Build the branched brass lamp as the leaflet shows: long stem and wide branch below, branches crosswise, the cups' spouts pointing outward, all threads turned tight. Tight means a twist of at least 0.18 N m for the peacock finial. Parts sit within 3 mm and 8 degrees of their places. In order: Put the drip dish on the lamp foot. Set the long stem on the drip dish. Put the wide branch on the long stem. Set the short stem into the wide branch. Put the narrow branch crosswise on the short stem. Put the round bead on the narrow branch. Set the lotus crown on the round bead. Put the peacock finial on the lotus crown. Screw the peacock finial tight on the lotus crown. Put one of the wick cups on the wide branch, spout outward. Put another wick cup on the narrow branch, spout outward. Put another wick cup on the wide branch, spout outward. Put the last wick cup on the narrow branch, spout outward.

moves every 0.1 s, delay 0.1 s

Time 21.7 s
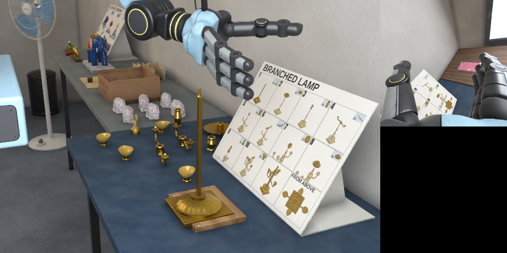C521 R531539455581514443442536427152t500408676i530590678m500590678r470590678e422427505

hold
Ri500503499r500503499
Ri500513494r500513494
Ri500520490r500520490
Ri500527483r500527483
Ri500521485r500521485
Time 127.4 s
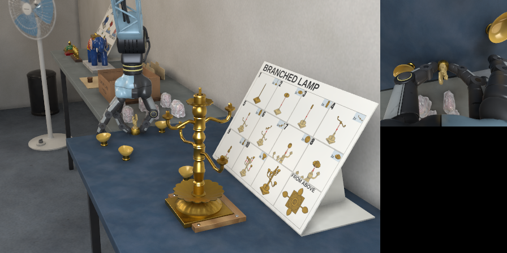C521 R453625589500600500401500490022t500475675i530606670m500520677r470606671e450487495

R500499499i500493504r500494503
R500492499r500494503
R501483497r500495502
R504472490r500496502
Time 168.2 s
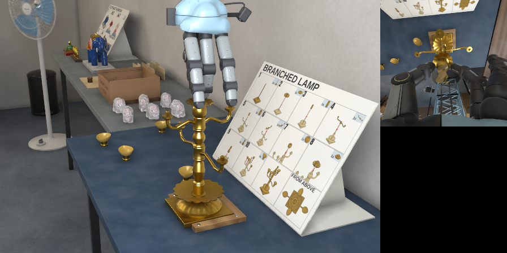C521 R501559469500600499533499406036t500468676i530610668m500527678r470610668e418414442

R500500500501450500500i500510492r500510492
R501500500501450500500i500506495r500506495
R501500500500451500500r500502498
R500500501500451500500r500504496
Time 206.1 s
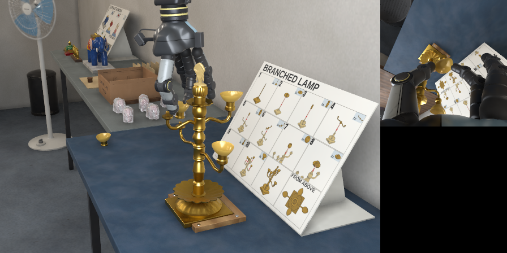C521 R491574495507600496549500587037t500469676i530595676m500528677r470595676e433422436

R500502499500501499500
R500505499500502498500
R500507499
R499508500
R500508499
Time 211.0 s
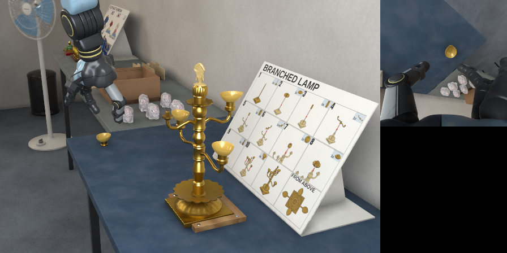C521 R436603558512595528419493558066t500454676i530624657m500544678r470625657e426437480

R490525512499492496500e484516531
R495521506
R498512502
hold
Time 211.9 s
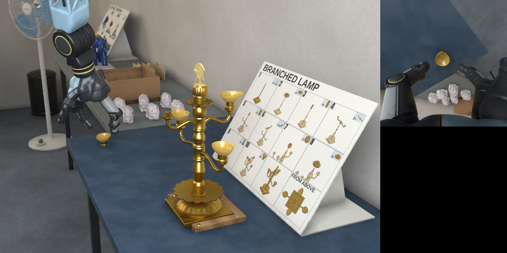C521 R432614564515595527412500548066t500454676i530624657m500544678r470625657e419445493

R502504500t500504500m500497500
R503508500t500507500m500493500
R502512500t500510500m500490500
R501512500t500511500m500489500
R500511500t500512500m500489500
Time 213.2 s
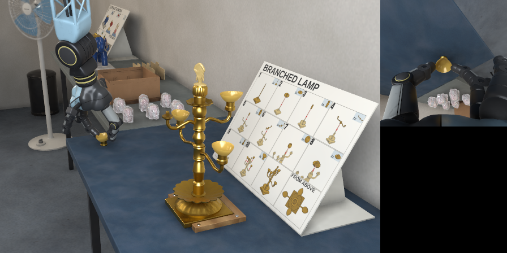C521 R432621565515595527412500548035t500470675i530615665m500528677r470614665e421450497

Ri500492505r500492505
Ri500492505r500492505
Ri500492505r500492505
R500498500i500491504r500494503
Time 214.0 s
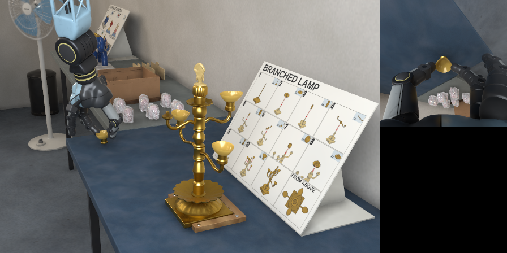C521 R433618564515595527412500548035t500470675i530596675m500528677r470598675e419447496

R513463473499505500500
R517464466499507501500
R520468461499508501500
R521470459499508501500
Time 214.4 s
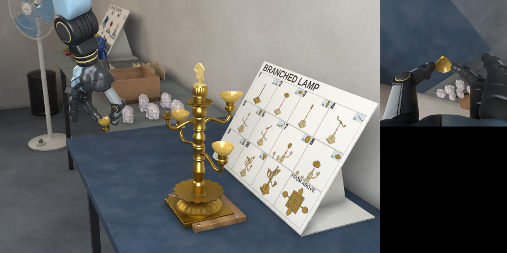C521 R437603555516595526416500553035t500470675i530594676m500528677r470596676e420435482

R521472458499508500500
R523473457499508500500
R522473457499508501500
R523474456499509501500
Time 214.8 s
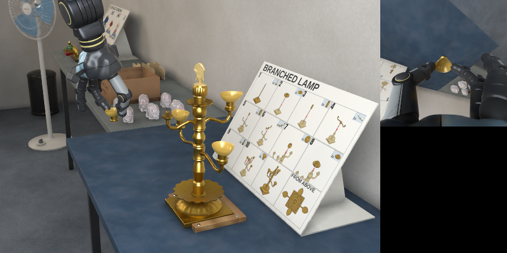C521 R446591538519595523422500563035t500470675i530594676m500528677r470596676e420425465

R523475456499509501500
R522475457499509500500
R523476456500509500500
R523476456500509500500
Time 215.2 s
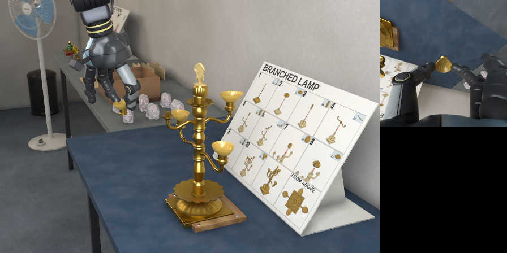C521 R456580520521596520431500572035t500470675i530594676m500528677r470596676e419417447

R523477457499508500500
R522478457499508500500e486487466
R522478457500509500500e479486474
R523477457500509500500e474486481
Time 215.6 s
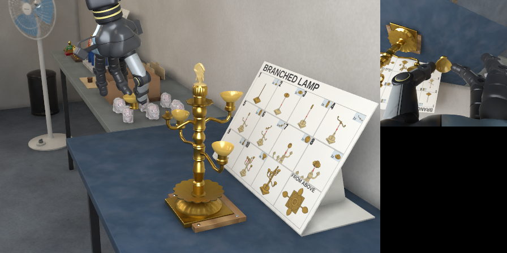C521 R465571501523596517440500580035t500470675i530594676m500528677r470596676e414410431

R523478456500509500500e474488484
R524479455499509500500e477490482
R524479455499509499500
R523480456500509499500
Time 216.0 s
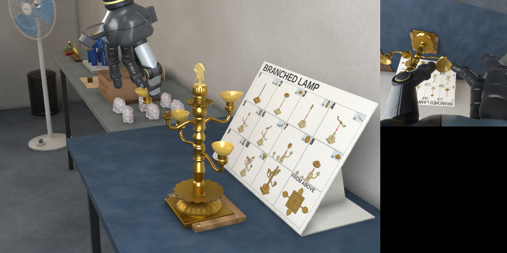C521 R474562483525596515450500587035t500470675i530594676m500528677r470596676e404405423

R520485460500508500500
R518492466500507500500
R512501477
R507507487499503499500
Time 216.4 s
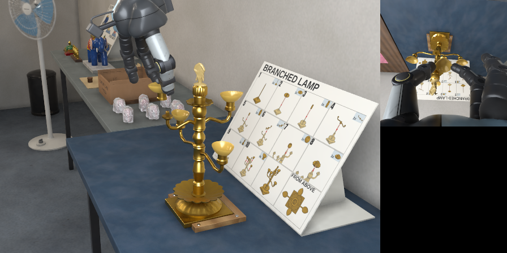C521 R483556467527595512460500592035t500470675i530594676m500528677r470596676e399403416

R503507494
hold
R500500499500500500500
hold
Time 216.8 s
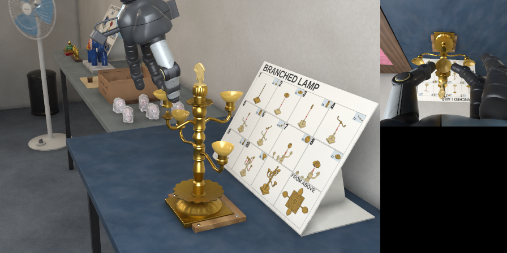C521 R485558463528595511463500593035t500470675i530594676m500528677r470596676e401404416

hold
hold
hold
R500502500
R500506501
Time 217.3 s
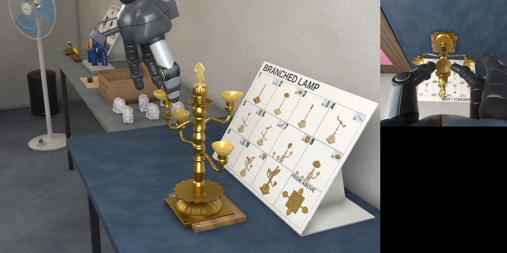C521 R485558463528595511463500593035t500470675i530594676m500528677r470596676e401404415

R500508501501500501500
R500508500
R500507499
R500507500
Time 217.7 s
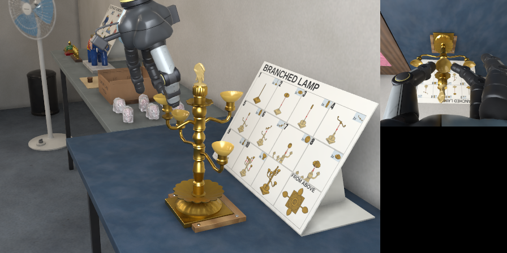C521 R485561463527595512463499593035t500470675i530594676m500528677r470596676e404405415

hold
hold
hold
R499500500
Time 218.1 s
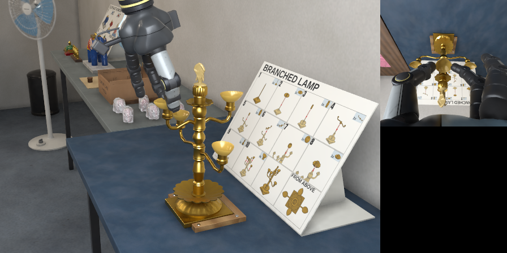C521 R485562463527595512463499593035t500470675i530594676m500528678r470596676e406406416

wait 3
R500500500t500506499m500491498
R500501500t500499500m500499500
Rm500501500
hold
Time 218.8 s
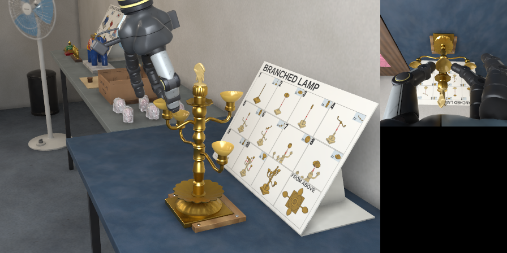C521 R485563463527595512463499593036t500469676i530594676m500528678r470596676e406406416

Rt500499500m500501500
hold
Rt500495500i500502499m500505500r500502499
R500499500t500490500i500514493m500509500r500515492
R500492500t500488500i500517491m500511500r500517491
R500483500t500488500i500520488m500511500r500516490
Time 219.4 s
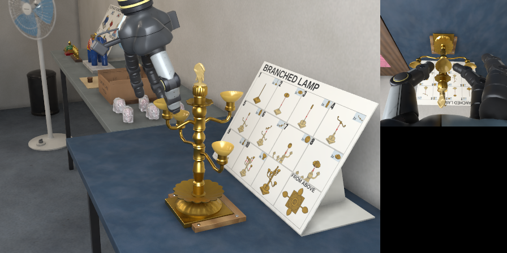C521 R485563463527595512463499593047t500464676i530598674m500534678r470600674e406406416

R498472499500500499500t500492500i500517488m500508500r500514490
R494466497i500512491r500512491
R487466495500500498500i500507494r500508493
R481470492501500498500
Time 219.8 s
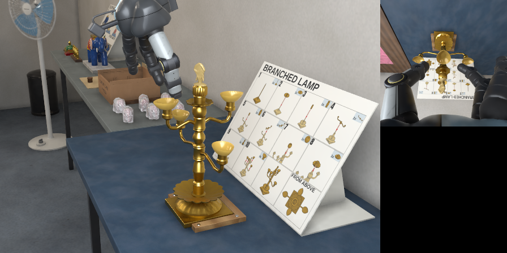C521 R484553463528595512463500593069t500453676i530621660m500545678r470621660e396402414

R479478492501500498500r500504496
R482485493500500498500i500501499r500505496
R490494496
hold
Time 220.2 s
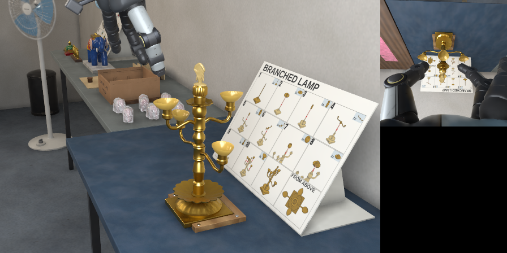C521 R476543460532594513463500593070t500452676i530624657m500545678r470622660e377398416

Rr500501499
hold
hold
hold
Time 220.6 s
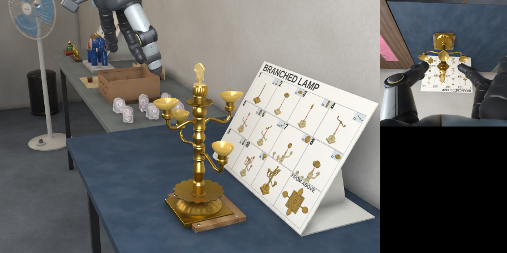C521 R475542459532594512463500593070t500452676i530624657m500545678r470625657e376398417

hold
hold
hold
hold
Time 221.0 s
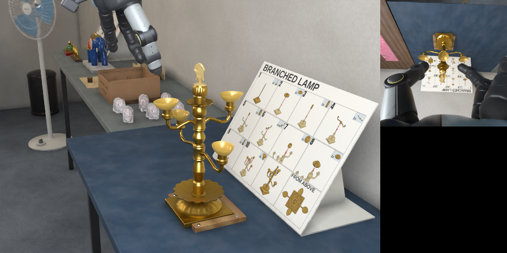C521 R475542459532594512463500593070t500452676i530624657m500545678r470625657e376398417

hold
hold
hold
hold
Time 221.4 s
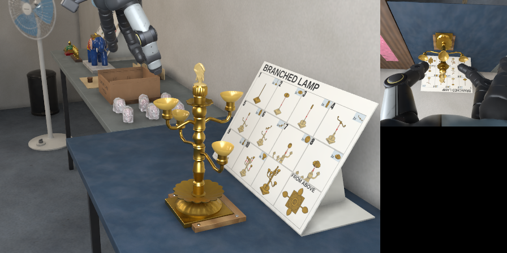C521 R475542459532594512463500593070t500452676i530624657m500545678r470625657e376398417

done
